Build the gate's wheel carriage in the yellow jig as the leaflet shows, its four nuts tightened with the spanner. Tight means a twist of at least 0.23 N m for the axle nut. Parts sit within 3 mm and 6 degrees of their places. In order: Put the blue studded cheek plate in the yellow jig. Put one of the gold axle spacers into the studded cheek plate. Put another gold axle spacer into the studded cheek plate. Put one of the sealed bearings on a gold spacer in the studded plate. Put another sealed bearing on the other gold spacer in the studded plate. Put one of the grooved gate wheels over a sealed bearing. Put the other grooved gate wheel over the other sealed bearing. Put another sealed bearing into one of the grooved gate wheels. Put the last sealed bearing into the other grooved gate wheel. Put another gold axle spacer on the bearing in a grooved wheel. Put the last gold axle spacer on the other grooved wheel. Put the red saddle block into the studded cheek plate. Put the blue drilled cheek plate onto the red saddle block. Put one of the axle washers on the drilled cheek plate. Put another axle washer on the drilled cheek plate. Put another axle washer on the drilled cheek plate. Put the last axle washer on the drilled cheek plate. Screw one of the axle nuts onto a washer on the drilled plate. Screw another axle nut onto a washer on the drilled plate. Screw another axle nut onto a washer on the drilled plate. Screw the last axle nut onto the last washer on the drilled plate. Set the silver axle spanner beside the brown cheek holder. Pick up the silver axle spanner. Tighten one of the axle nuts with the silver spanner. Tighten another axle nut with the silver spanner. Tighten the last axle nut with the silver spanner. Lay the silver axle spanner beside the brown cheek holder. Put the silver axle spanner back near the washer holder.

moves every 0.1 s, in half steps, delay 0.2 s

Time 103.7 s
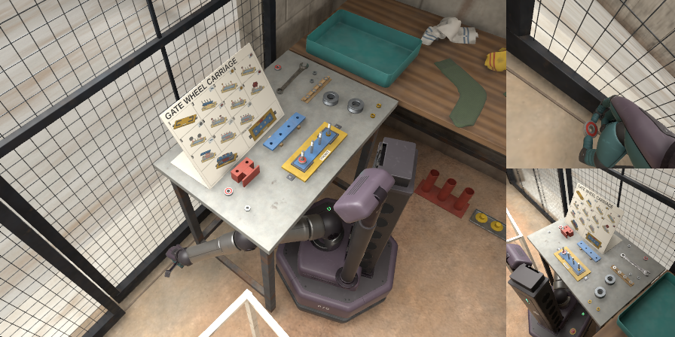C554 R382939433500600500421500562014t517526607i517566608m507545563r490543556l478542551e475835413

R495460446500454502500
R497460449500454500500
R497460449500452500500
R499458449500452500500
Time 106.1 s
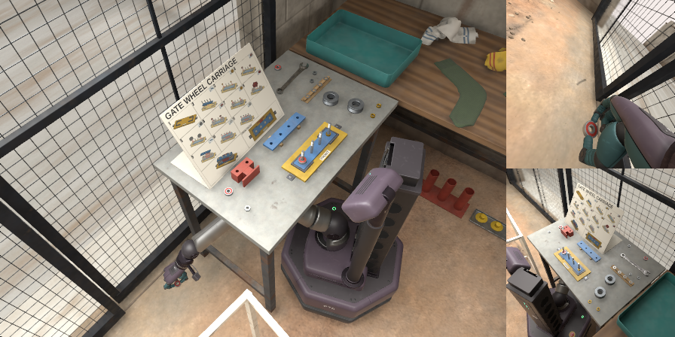C554 R393912398501600500412500453014t517526607i517566608m507545563r490543556l478542551e486819449

B449483501
B456486501
B468490501
B482494501
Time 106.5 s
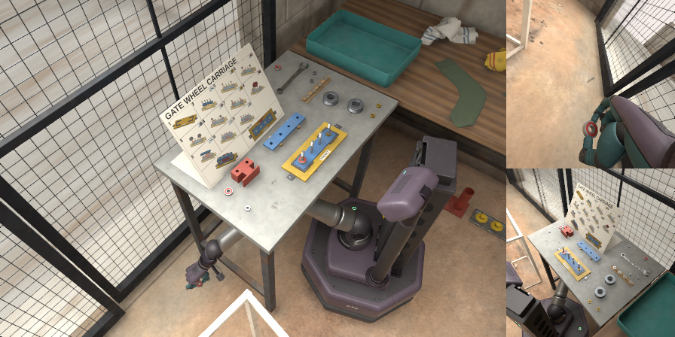C554 R420912396500600500412500453014t517526607i517566608m507545563r490543556l478542551e509819448

hold
Rt499507497
hold
hold
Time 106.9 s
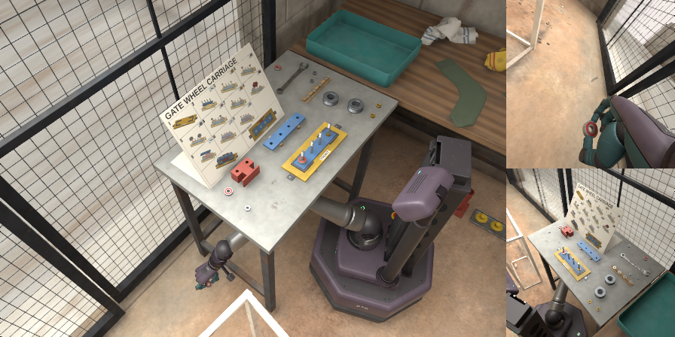C554 R427912396500600500412500452014t517526607i517566608m507545563r490543556l478542551e519819447

hold
hold
hold
B499499497
B496497486
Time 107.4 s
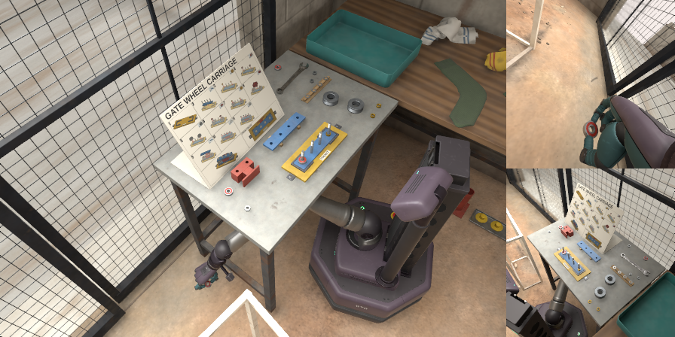C554 R427912396500600500412500452014t516527607i517566608m507545563r490543556l478542551e519819447

B490493469
B484490453
B480488442
B478487435
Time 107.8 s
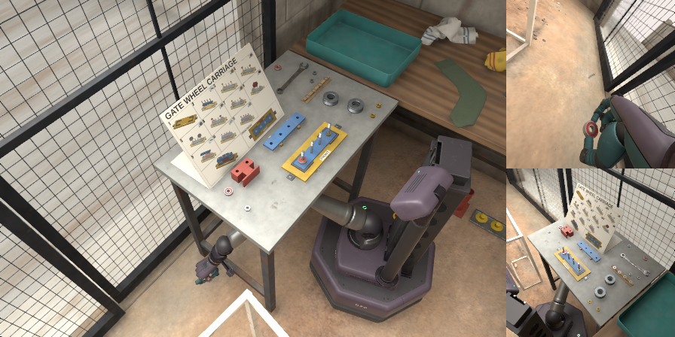C554 R427912401500600500411500455014t516527607i517566608m507545563r490543556l478542551e522819452

B477486432
B478486435
B480488443
B484491454
